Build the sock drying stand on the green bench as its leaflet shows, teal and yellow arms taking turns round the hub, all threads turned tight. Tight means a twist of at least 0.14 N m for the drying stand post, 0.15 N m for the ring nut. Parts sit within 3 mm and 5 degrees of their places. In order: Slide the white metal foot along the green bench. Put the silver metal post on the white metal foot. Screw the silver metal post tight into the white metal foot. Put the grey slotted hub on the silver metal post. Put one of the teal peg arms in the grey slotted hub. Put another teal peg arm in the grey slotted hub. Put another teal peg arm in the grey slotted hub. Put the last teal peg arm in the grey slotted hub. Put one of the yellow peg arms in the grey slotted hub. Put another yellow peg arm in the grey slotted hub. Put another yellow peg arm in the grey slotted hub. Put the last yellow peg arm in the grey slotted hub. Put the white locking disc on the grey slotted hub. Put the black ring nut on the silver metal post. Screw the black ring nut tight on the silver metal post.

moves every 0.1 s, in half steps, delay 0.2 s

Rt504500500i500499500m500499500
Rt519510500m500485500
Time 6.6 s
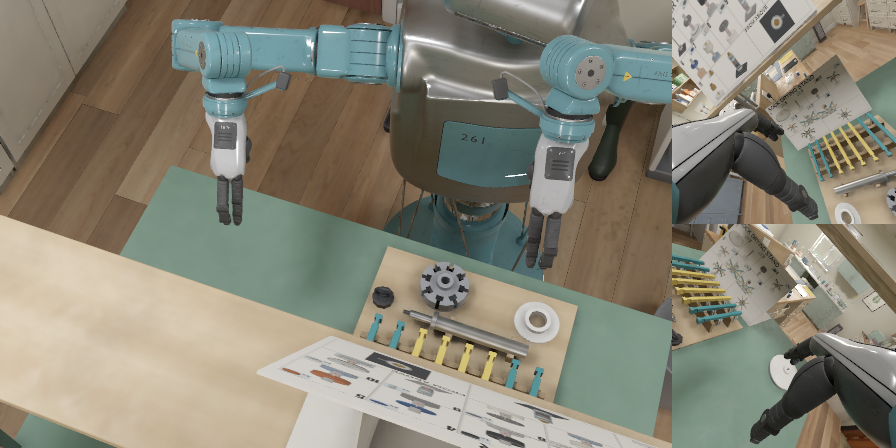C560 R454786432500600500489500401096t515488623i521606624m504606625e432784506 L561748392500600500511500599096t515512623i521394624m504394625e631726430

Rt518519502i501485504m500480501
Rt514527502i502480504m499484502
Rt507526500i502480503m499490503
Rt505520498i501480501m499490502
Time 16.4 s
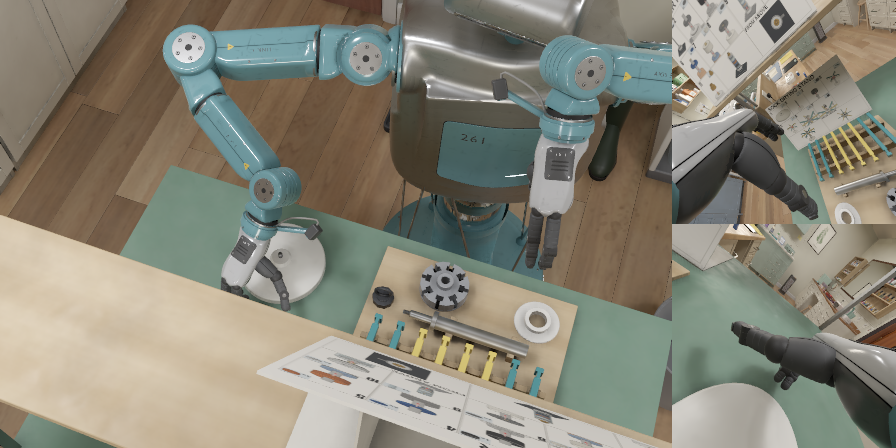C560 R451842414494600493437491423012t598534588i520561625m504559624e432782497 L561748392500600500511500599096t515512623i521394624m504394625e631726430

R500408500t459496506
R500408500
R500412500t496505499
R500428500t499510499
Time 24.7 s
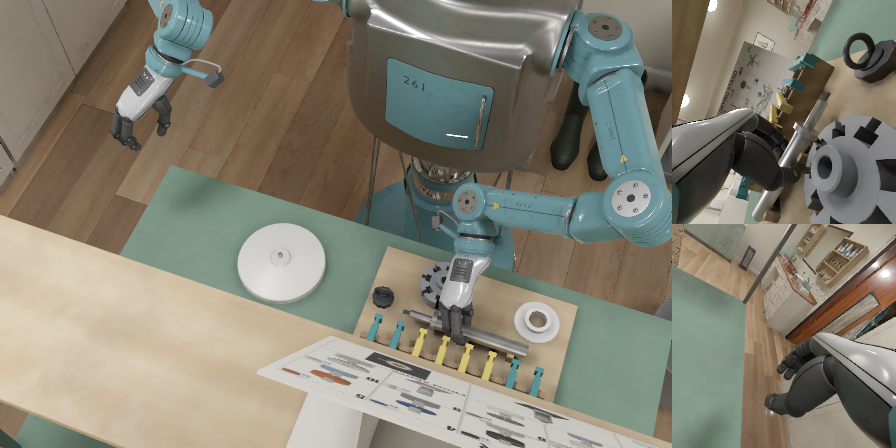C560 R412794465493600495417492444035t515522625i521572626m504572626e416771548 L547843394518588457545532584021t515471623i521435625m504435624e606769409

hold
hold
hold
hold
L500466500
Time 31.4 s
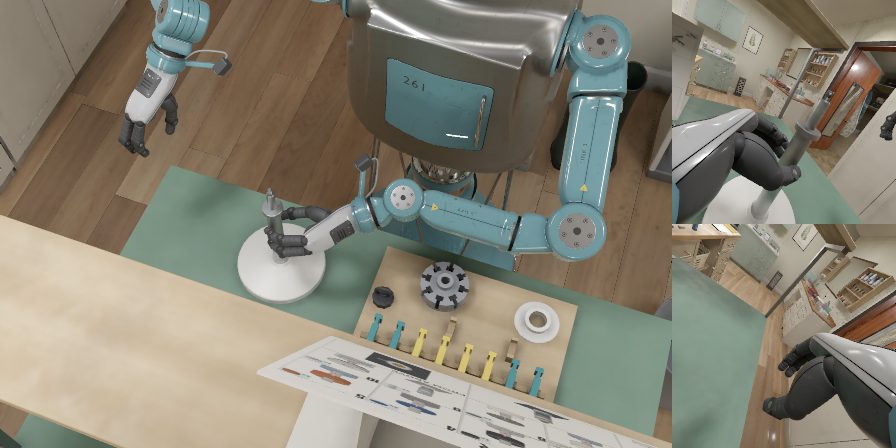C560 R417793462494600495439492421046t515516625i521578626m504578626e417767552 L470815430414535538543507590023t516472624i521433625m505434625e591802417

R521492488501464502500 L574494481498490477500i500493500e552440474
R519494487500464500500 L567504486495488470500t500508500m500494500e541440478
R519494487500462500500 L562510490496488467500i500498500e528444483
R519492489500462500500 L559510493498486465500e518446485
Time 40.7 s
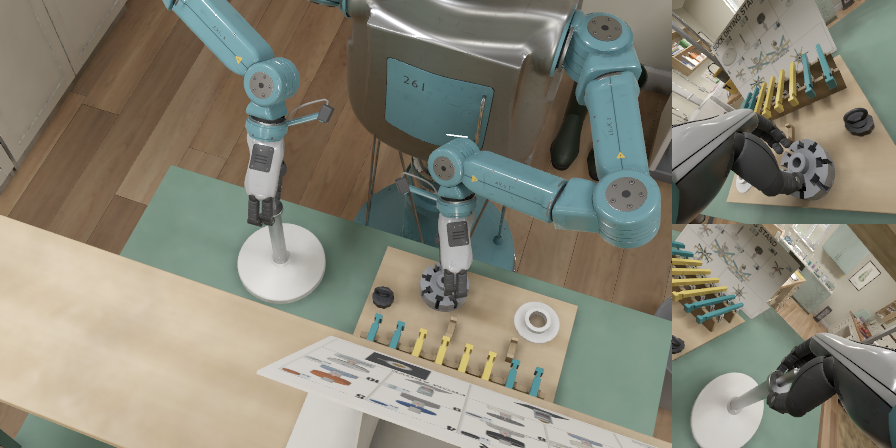C560 R466801432501600500470500405029t514525624i521569625m504568624e427732509 L541835416500600500487500599041t515482624i521425625m505425625e600769409

R497500497501606502500e570472419
R495498498501608502500
R496498500501608502500
R497500499501608502500e562502437
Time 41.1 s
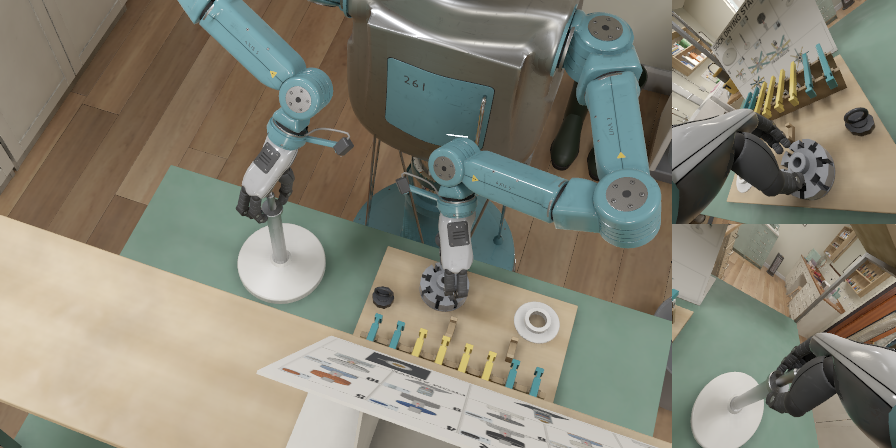C560 R466801432502600500418501443029t515525624i521569625m504567624e438726495 L541835416500600500487500599041t515482624i521425625m505425625e600769409

R497500499501608502500
R496498500503606501500
R496500501503604501500
R496500501503592501500e526522467
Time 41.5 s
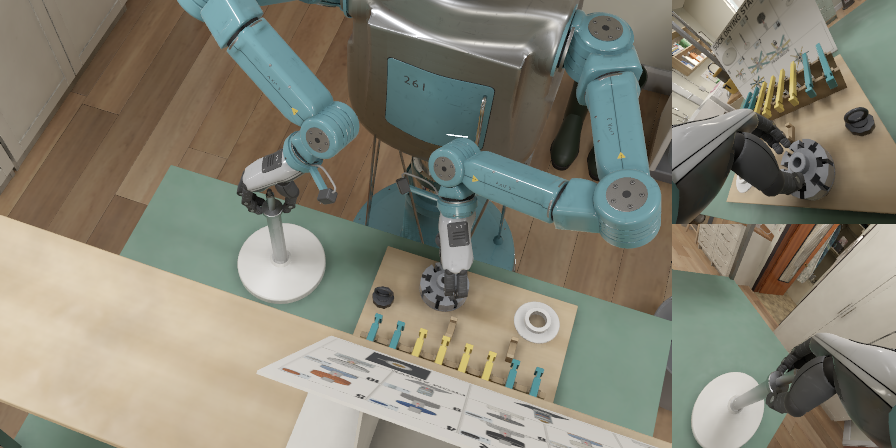C560 R466801432501600498404501527029t515524624i521569625m504567624e452727479 L541835416500600500487500599041t515482624i521425625m505425625e600769409

R498498501503572501500e524510478
R496498501503542501500
R496498501502516499500
R496498501502504499500
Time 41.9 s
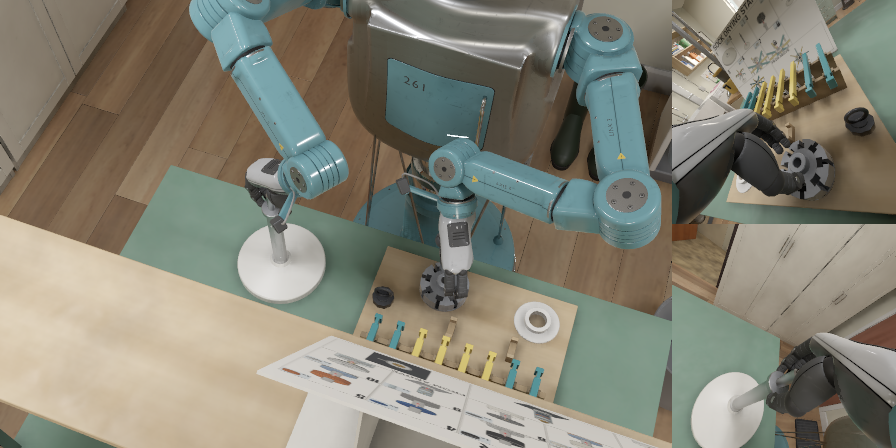C560 R466801432500600499433501574029t514524624i521569625m504567624e456730475 L541835416500600500487500599041t515482624i521425625m505425625e600769409

hold
Rt503516496i500492498m500498500
R496498501502498499500t501506499i500497499m500499500
R496498501502496499500t500499500i500501500m500501500
R496498501502492499500t500499500i500501500
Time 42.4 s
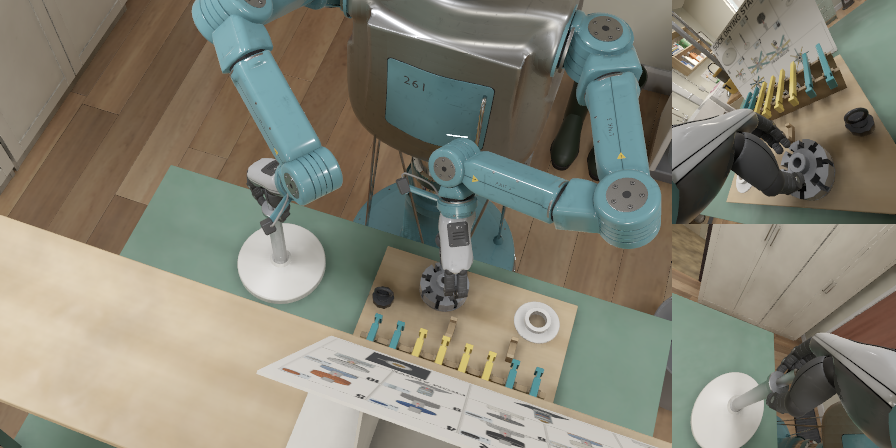C560 R466801432500600499438501578029t514524624i521569625m504568624e456730474 L541835416500600500487500599041t515482624i521425625m505425625e600769409

R498500501502486499500t500499500i500502500m500502500
R501500502502468499500t501499500i500503500m500503500
R501500502500446500500t501496499i500506500m500506500
R498500501500422500500t501494500m500506501e490474525
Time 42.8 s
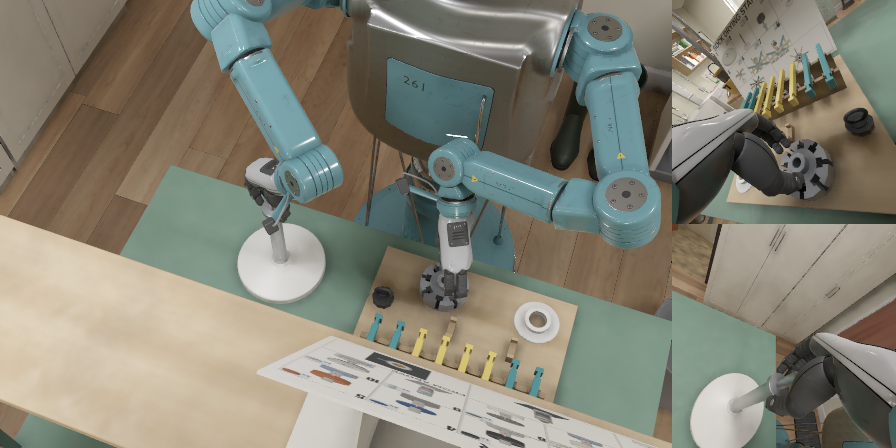C560 R466801432500600499433501575034t513521624i521570625m504569624e456730475 L541835416500600500487500599041t515482624i521425625m505425625e600769409

R497500499500406500500i500504501m500506501
R499500498500396500500t501498501
R502500499500394500500t501500500i500501500
R500498500500394500500e445494559
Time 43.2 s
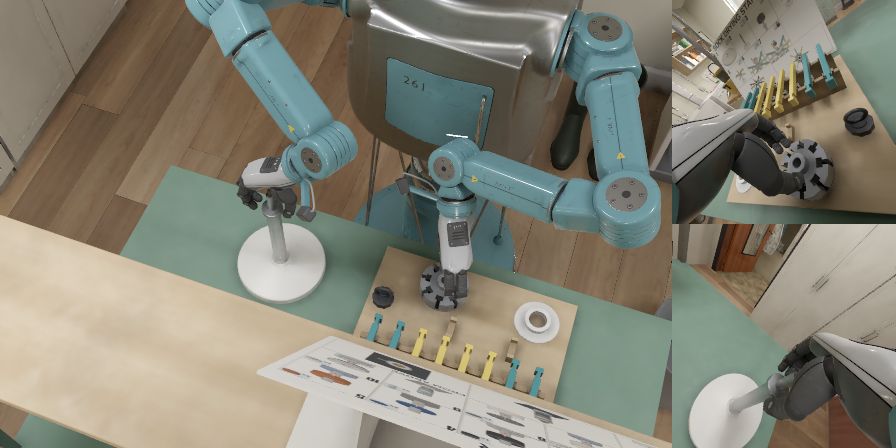C560 R465801432500600499405501530045t515516624i521576625m504575625e453725480 L541835416500600500487500599041t515482624i521425625m505425625e600769409

R499498498500394500500t500501500
R499500498500394500500e431514572
R501500497499396498500
R502500499499396498500e422554578
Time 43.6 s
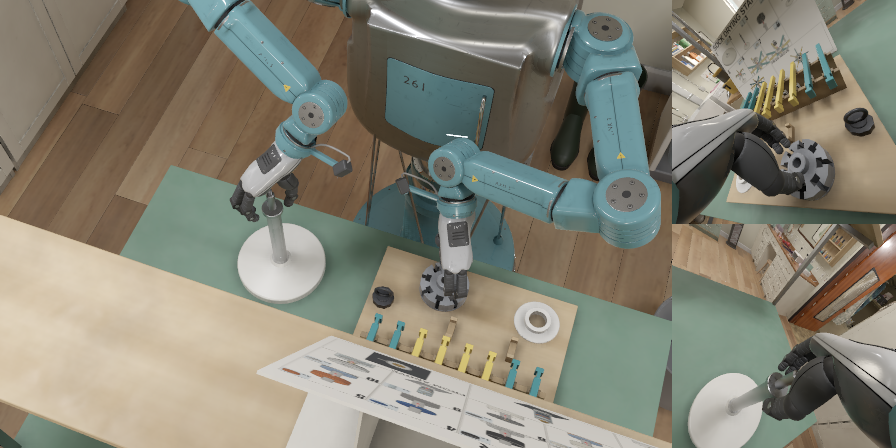C560 R466801432500600500412500453046t515516624i521577625m504577625e441724492 L541835416500600500487500599041t515482624i521425625m505425625e600769409

R500502500500396500500
R499500498500400500500
R499500498499408498500
R499500498499430498500
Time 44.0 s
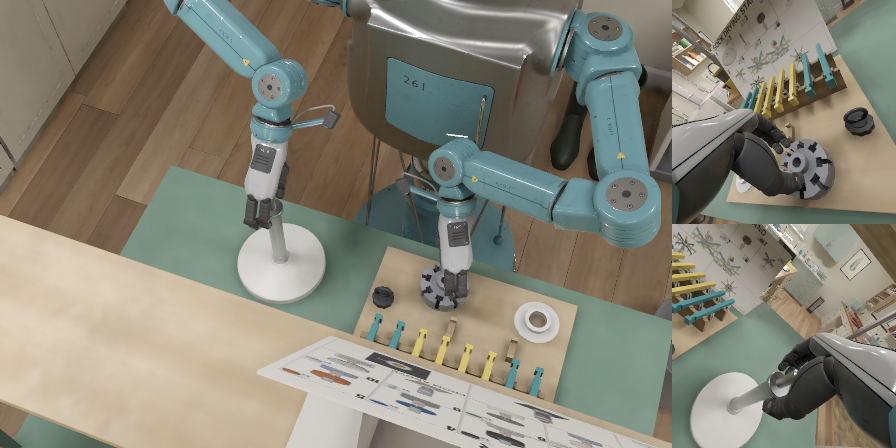C560 R466801432500600501470500405046t515516625i521577625m504577625e426734508 L541835416500600500487500599041t515482624i521425625m505425625e600769409

R497500497499466498500
hold
R500500500
hold
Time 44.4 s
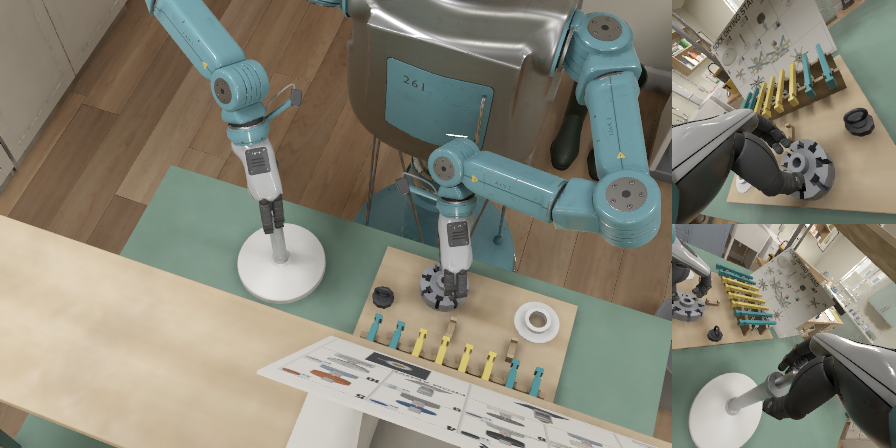C560 R466801431500600500520500402046t515516625i521577625m504577625e421741515 L541835416500600500487500599041t515482624i521425625m505425625e600769409

R500500500500482500500
R502502499500448500500e487540499
R502502499502424499500
R498502501502414499500
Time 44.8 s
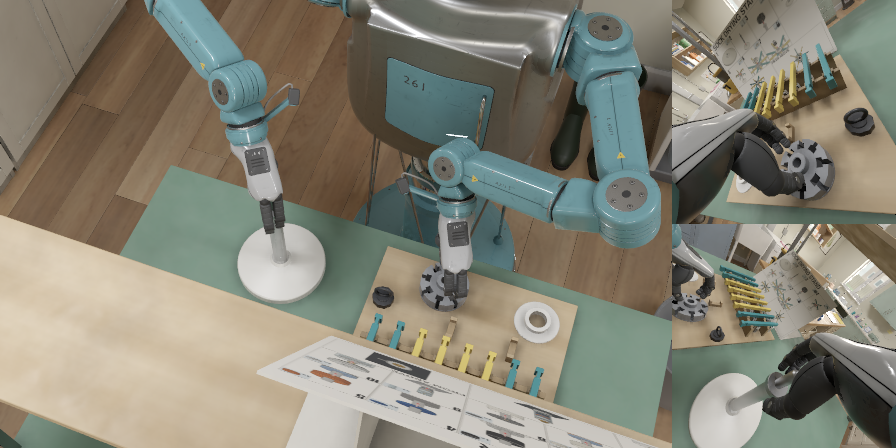C560 R466801431500600500525500403046t515516625i521577625m504577625e421741515 L541835416500600500487500599041t515482624i521425625m505425625e600769409

R500498500498408501500
R503500501498402501500
R503500501500396500500
R503500501500394500500e532516418
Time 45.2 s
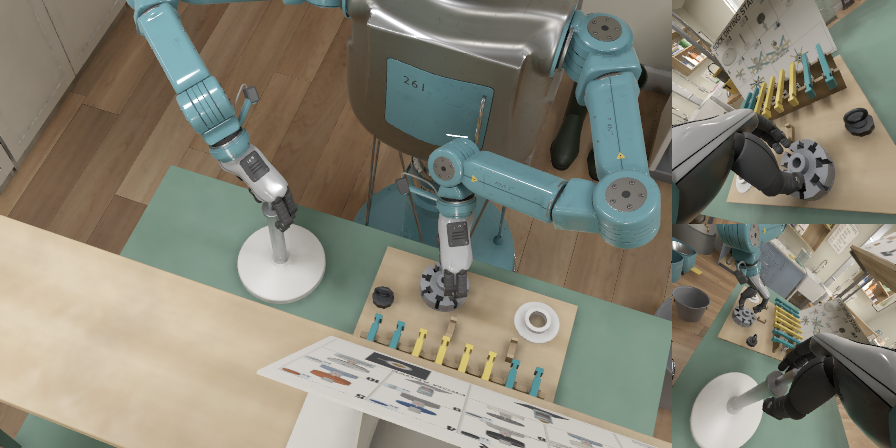C560 R466801431500600501575501434046t515516625i521577625m504577625e419751511 L541835416500600500487500599041t515482624i521425625m505425625e600769409

R503502501500392500500
R501502502501392502500e552504410
R501500502501394502500
R500500500499406503500
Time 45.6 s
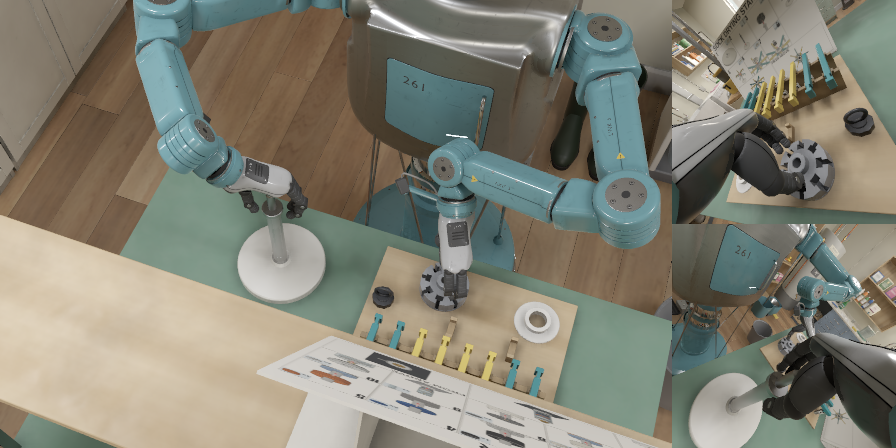C560 R467801432500600500599500516046t515516625i521577625m504577625e427756490 L541835416500600500487500599041t515482624i521425625m505425625e600769409

R498502501499422503500e545494449
R498500501501452504500
R498498501501480504500
hold
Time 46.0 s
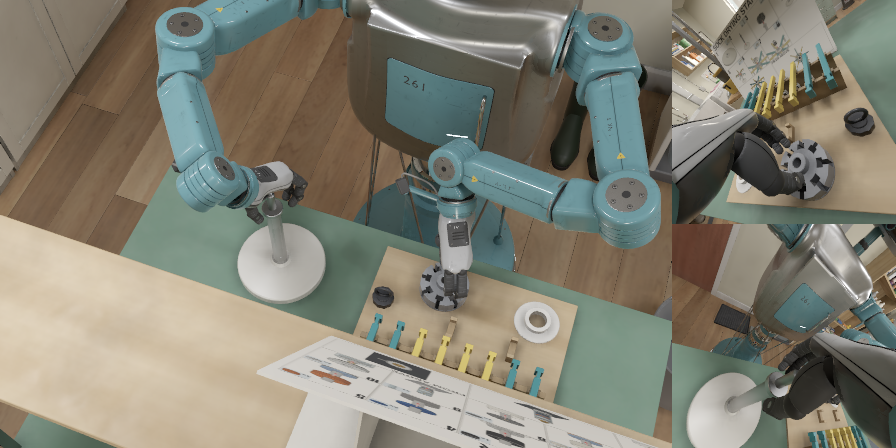C560 R467801432501600500573500568046t515516625i521577625m504577625e435756480 L541835416500600500487500599041t515482624i521425625m505425625e600769409

hold
R500500500500504500500t500501499m500499500
R502500499500506500500t500507499i500494500m500494500
R500500500498508501500t500512500i500489500m500488500
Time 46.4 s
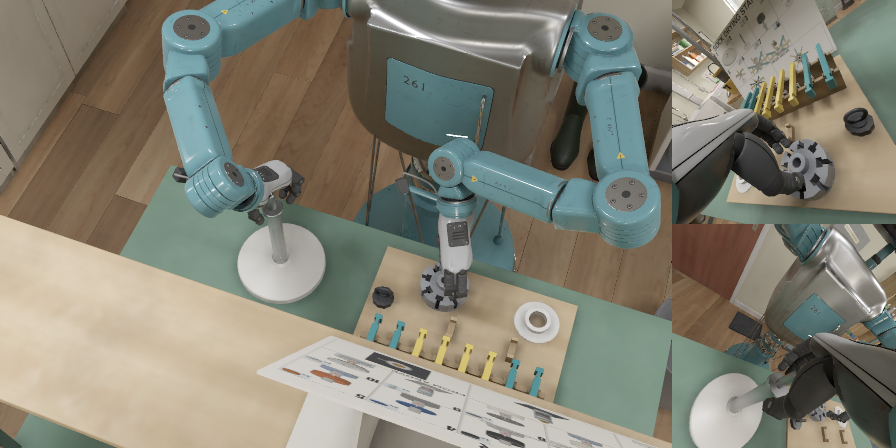C560 R466801432500600500567500574046t515516625i521577625m504577625e437755478 L541835416500600500487500599041t515482624i521425625m505425625e600769409

R500500500498508501500t500511500i500489500m500489500
R500500500500510500500t500501500i500501500m500501500
R500500500502518499500t501506498i500499499m500503499
R500502500500538500500t502514496i500495498m500501498
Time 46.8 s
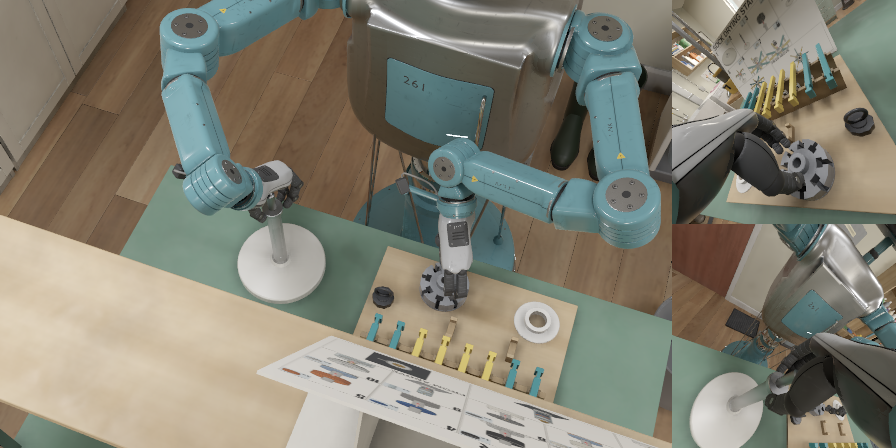C560 R466801432499600499571501571031t515523625i521569625m504568625e436755479 L541835416500600500487500599041t515482624i521425625m505425625e600769409

R500502500500558500500t502517496i500491498m500497499
R500500500500580500500t502519496i500489498m500494499e456494559
R502500499500596500500t503518496
R502500499500604500500i499488497m500495499
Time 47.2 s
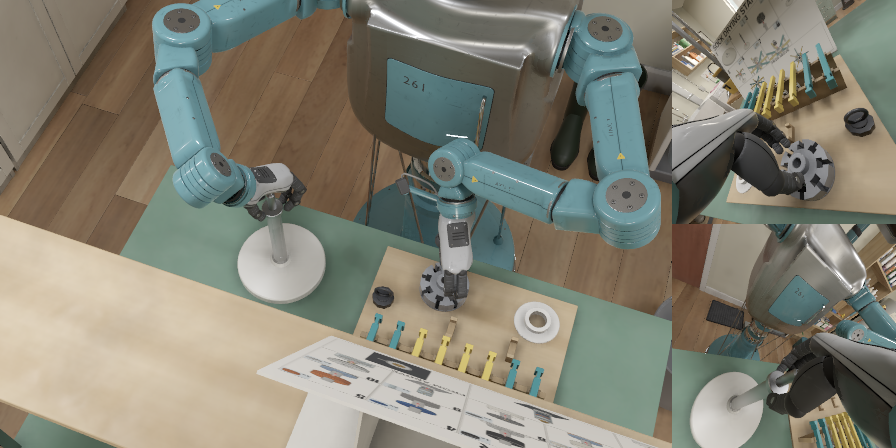C560 R466801432499600500587501550030t514524624i521570625m504569624e432756484 L541835416500600500487500599041t515482624i521425625m505425625e600769409

R500500500499606498500t504518495e455488587
R500500500499604498500
R500500500499602498500
R500500500497596499500e486474561
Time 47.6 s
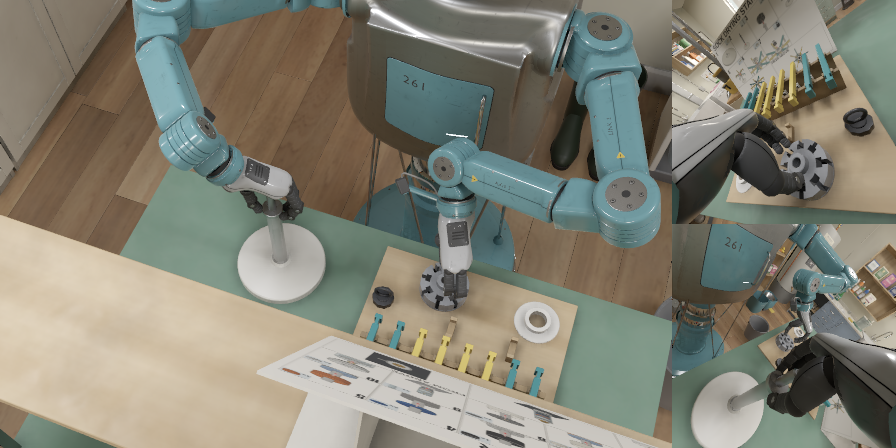C560 R466801431499600501598502478028t514525624i522569625m504567624e422754500 L541835416500600500487500599041t515482624i521425625m505425625e600769409

R502500499497590499500e498458546
R501500497499588498500
R499500498501586497500
R500500500500584500500e509480495
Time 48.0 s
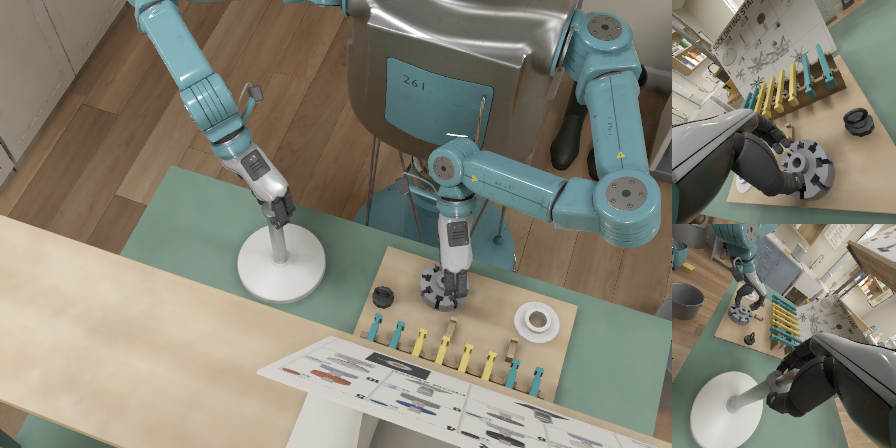C560 R466801432499600500560501420028t514525624i521569625m504567624e419748513 L541835416500600500487500599041t515482624i521425625m505425625e600769409

R499500498500590500500e509502471
R499500498500592500500
R499500496498560501500
R499500496499524503500
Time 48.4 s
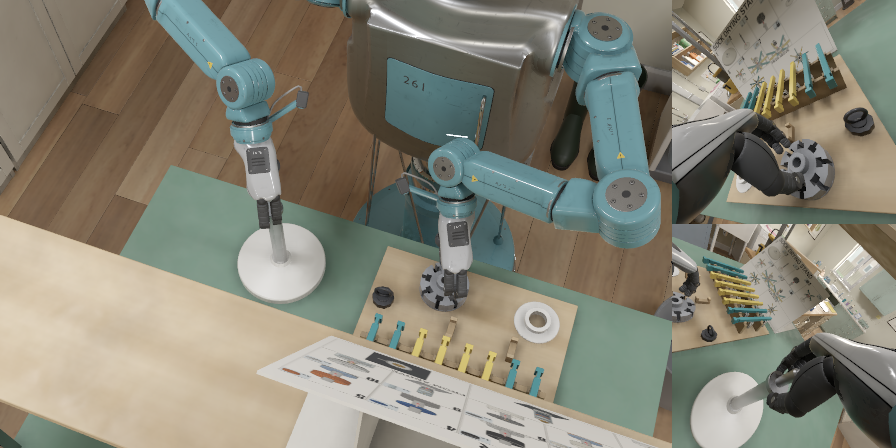C560 R466801432501600501492501400028t514524624i521569625m504567624e421743511 L541835416500600500487500599041t515482624i521425625m505425625e600769409

hold
R499500496
R499500496502508499500
R499500496502542499500
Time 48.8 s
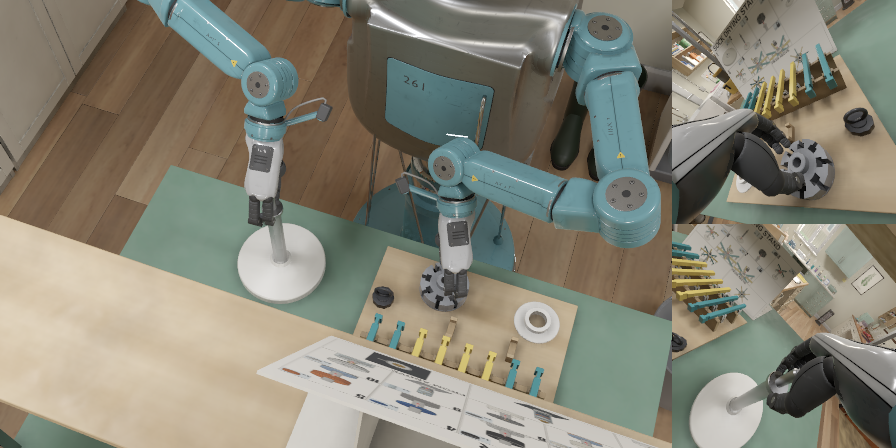C560 R466801432500600500474500403028t514524624i521569625m504567624e422742509 L541835416500600500487500599041t515482624i521425625m505425625e600769409

R499500498502582499500
R499500498501602502500
R497500499501602502500e561472418
R497500499501588502500
